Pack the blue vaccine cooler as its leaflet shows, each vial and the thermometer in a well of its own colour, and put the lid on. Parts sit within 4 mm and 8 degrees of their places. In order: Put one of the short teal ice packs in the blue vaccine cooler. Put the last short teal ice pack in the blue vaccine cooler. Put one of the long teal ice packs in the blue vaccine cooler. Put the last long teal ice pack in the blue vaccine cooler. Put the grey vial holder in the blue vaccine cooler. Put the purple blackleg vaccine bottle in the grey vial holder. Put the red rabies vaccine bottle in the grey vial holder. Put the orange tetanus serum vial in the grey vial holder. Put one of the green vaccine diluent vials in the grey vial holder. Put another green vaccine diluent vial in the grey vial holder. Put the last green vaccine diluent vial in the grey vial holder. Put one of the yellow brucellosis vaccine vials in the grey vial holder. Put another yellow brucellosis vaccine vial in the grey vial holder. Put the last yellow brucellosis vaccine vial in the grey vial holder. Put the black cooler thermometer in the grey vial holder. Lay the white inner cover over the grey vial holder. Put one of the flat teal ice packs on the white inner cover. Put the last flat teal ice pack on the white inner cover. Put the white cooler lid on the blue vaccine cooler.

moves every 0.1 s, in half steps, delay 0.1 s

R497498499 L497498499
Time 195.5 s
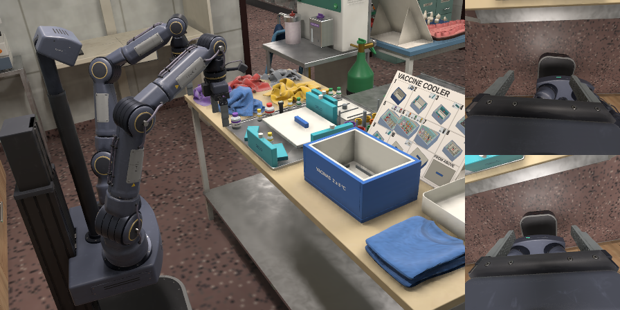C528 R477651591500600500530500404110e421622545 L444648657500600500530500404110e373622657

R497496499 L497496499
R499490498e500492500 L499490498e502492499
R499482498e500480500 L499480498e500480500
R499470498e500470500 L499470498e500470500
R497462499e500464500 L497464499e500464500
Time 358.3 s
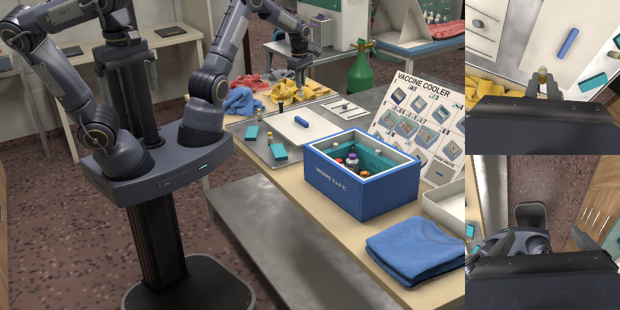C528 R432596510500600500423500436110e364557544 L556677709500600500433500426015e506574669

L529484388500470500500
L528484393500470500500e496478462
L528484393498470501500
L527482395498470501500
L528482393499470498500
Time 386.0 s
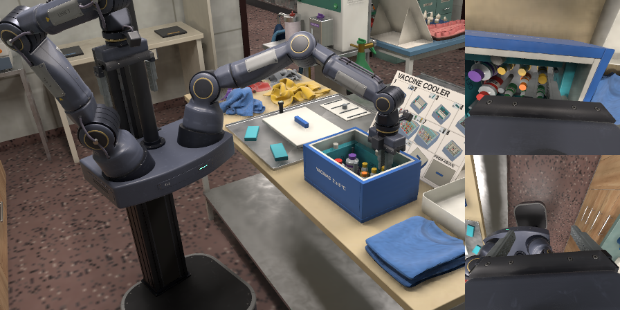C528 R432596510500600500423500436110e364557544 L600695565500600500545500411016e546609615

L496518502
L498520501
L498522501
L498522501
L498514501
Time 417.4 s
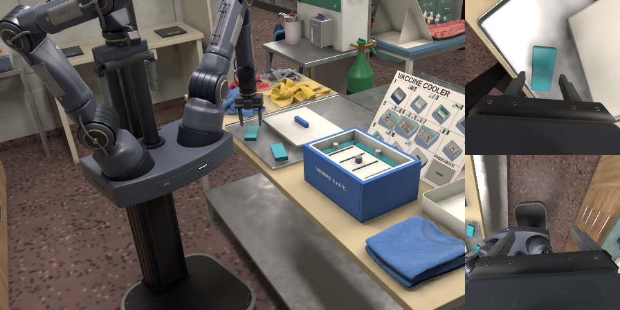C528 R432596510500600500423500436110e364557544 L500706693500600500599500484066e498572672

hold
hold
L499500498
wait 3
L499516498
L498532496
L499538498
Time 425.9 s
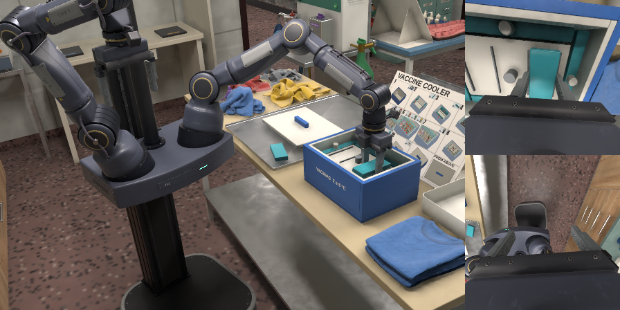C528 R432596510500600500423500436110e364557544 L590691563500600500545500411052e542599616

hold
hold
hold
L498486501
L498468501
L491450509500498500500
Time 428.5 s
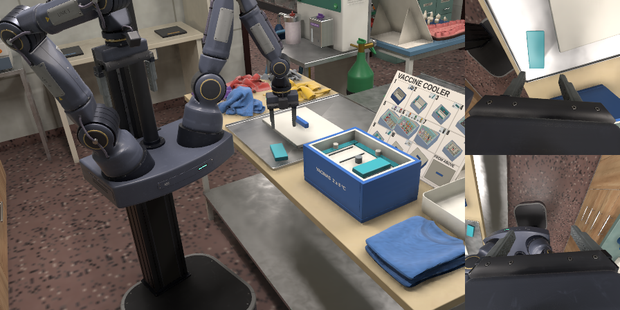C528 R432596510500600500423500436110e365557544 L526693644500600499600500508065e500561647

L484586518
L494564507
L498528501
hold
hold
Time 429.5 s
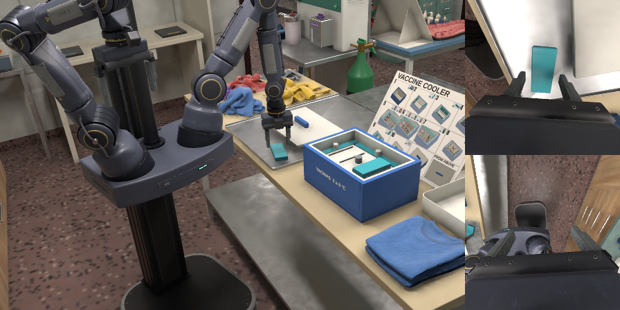C528 R432596510500600500423500436110e365557544 L524711647499600500599501511065e521575648

L498526501
L498520501
L498512501
hold
hold
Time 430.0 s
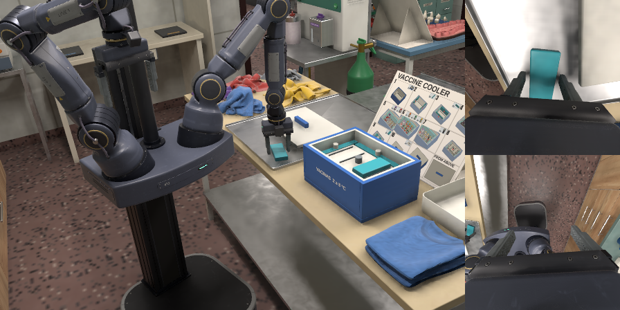C528 R432596510500600500423500436110e365557544 L524716647500600500599500512065e526579647

L498498501502500499460
L498498501502500499460
L497498499500500500460
hold
L498500501499500498460
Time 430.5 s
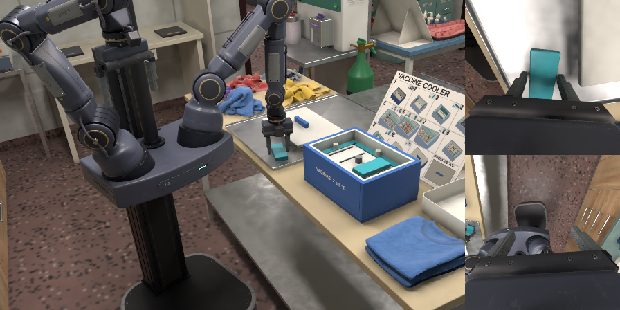C528 R432596510500600500423500436110e365557544 L524716647500600500599500512050e527579646

L498500501500500500490
L500500500500500500490
L500500500500500500490
hold
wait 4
L498474501
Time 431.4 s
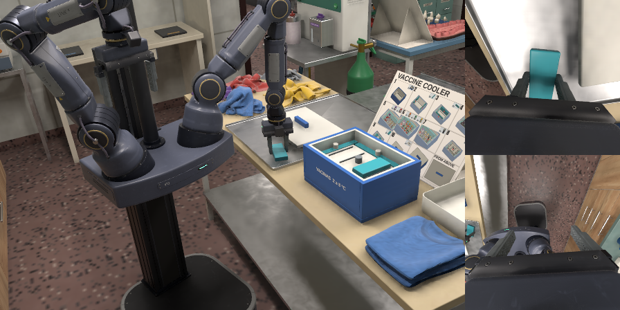C528 R432596510500600500423500436110e365557544 L524716647500600500599500512049e527579646

L500444500
L502412495499502498500
L507396490499506498500
L520396476500516500500
L536404459499526503500
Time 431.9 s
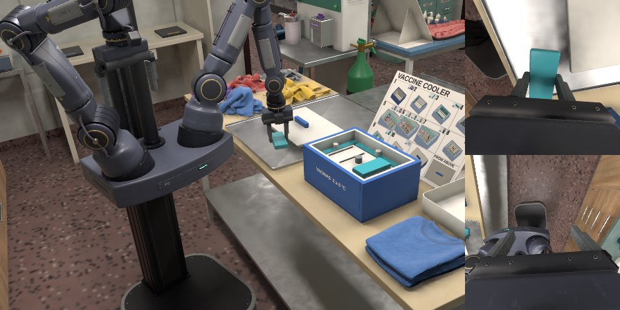C528 R432596510500600500423500436110e365557544 L526695645501600501600499507049e502562647

L550424445499534503500
L557440437500538500500
L557460437500538500500
L561468435499540498500
L559476436497540499500e533514505
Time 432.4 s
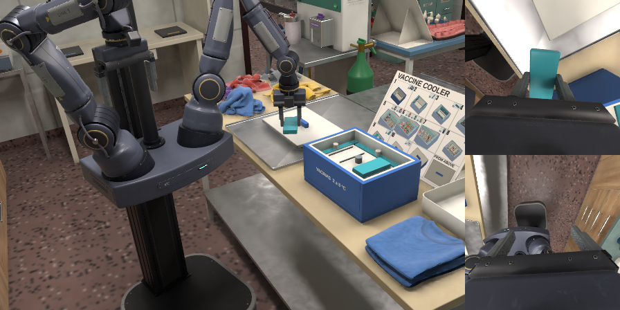C528 R432596510500600500423500436110e365557544 L540680629500600501597500474049e497559645

L559478436500540500500
L558478439500538500500
L558478434500540500500
L555478438500538500500
L557478437499540498500
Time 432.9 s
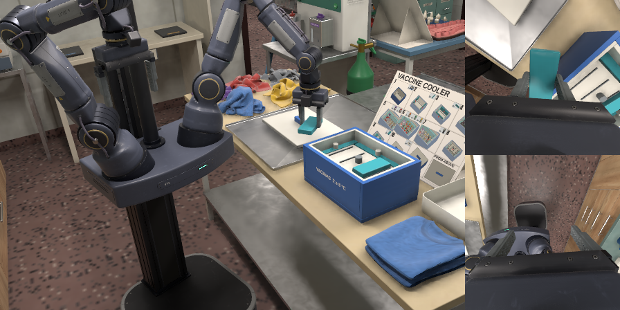C528 R432596510500600500423500436110e364557544 L555675612499600501581501442049e508564644

L555482438499538498500
L557486437499540498500
L558498439500540500500
L556512440500538500500
L547540448500532500500e563552478
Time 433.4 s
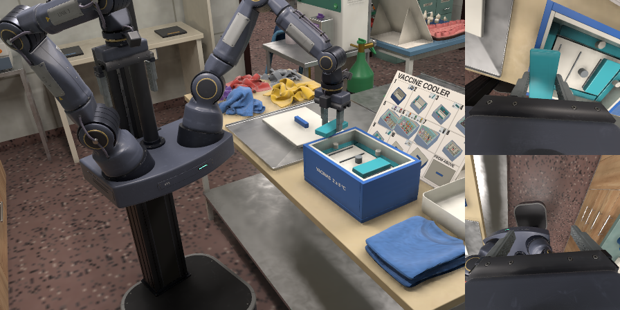C528 R432596510500600500423500436110e364557544 L571674596500600501556501417049e521572638

L536560459499526498500e561556479
L521558478499516498500
L507538490
L499518498
hold
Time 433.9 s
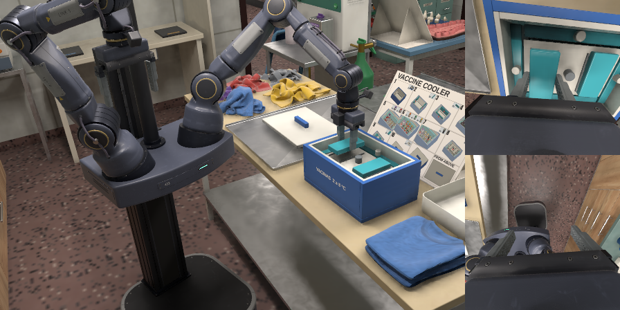C528 R432596510500600500423500436110e364557544 L576685590500600501545501411049e531581635

hold
hold
L499504503
L499512503
L499516503
L498514501
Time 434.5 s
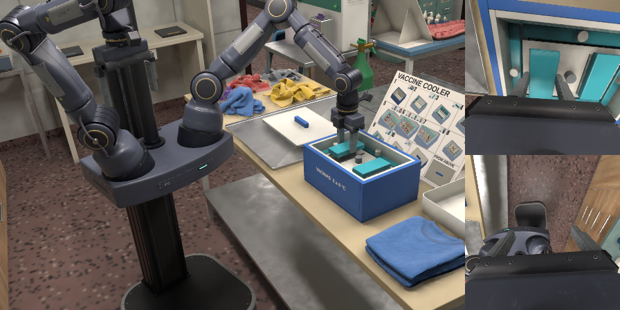C528 R432596510500600500423500436110e364557544 L576688590500600501545500411049e532582634

L498514501
L498512501
L498506501
hold
hold
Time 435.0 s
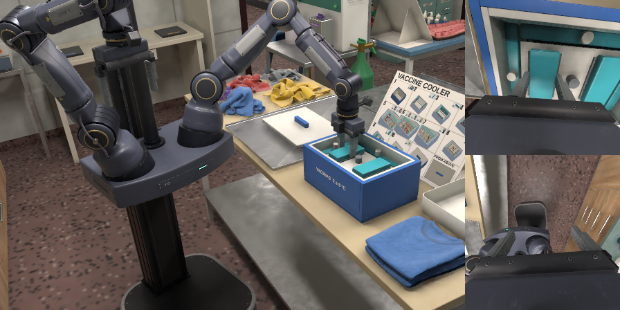C528 R432596510500600500423500436110e364557544 L576691590500600501545500411049e533584634

L498498501499500498514
L498498501499500498510
hold
hold
L498496501
L498480501
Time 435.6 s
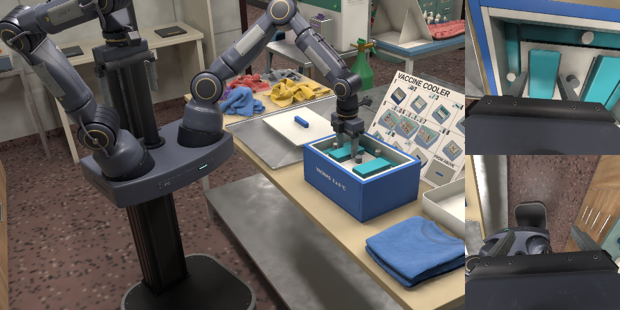C528 R432596510500600500423500436110e364557544 L576691590501600500545500411059e533583634

L496460502
L495440513500506500500
L490432531500514500500
L484444558501524502500
L481464574501534502500
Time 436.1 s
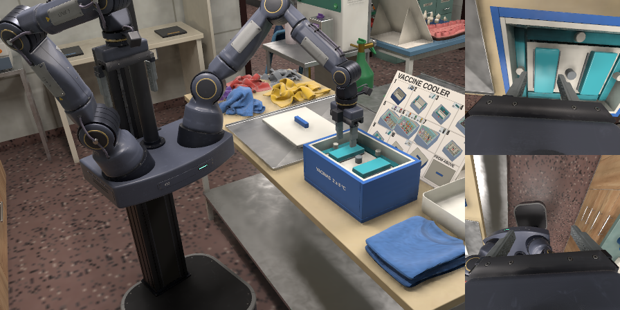C528 R432596510500600500423500436110e364557544 L575678594501600500539500408059e525576639

L479484584500538500500
L479496584500538500500e464482542
L477506585500538500500e467488539
L478510587500538500495e469488534
L479510584500538500500
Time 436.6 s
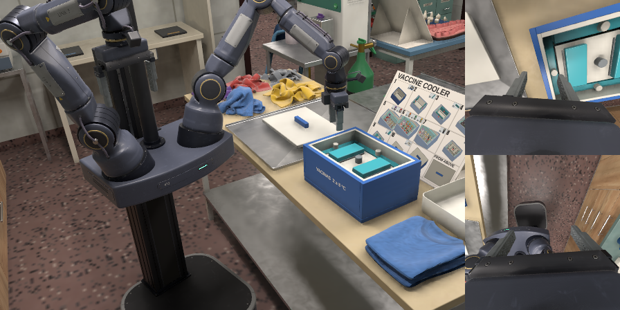C528 R432596510500600500423500436110e365557544 L570677618501600500503500400059e515571649

L478512582501538502492
L477512585501538502500
L477512585500538500490
L477512585500538500500
L478512587502538499497
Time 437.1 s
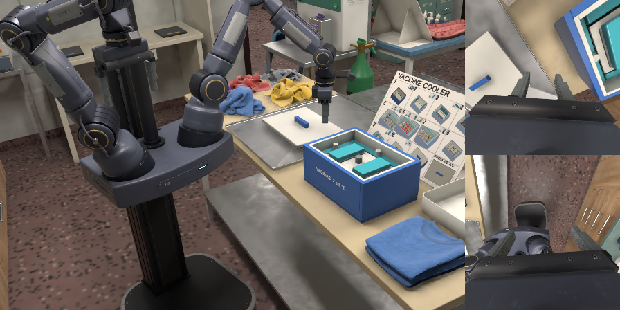C528 R432596510500600500423500436110e365557544 L565680638500600499472500404048e509568655

L478512582502538499500
L477512585500540500500
L477512585500538500500e485506531
L479512584500538500500
L479514584500538500500
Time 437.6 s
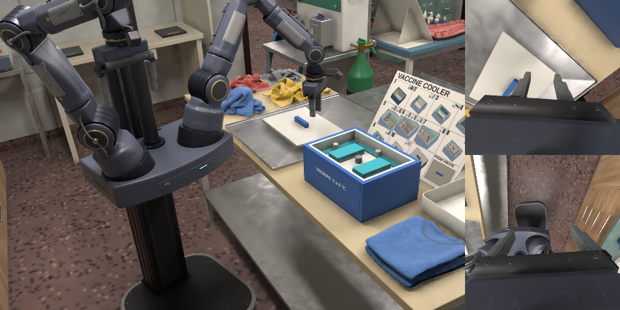C528 R432596510500600500423500436110e365557544 L559684662500600499439500421045e505569662

L479514584502538499500
L478514582502538499500
L477518585501538502500
L478528587500538500500
L479536580502536499500
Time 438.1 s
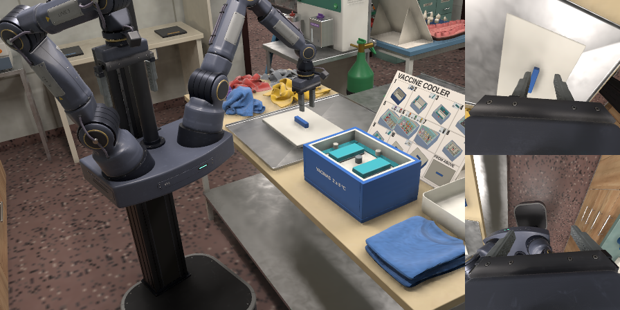C528 R432596510500600500423500436110e364557544 L555688682500600499418499443045e502574671

L482546563502530499500
L489548540500520500500
L495532518
L498510505502502499500e498510510
L497498499
